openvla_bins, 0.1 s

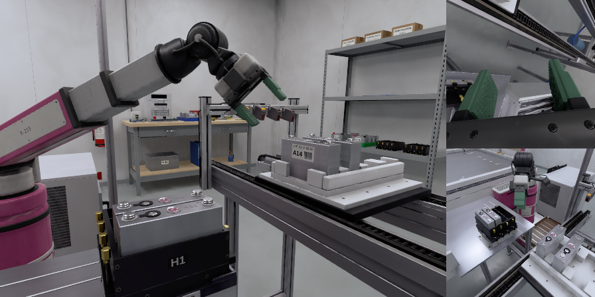R 86 -81 530, 64 76 -12, 67 -63 -39, 64. Camera 1071, 0 -99 -16

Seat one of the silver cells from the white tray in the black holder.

133 128 134 122 116 133 174
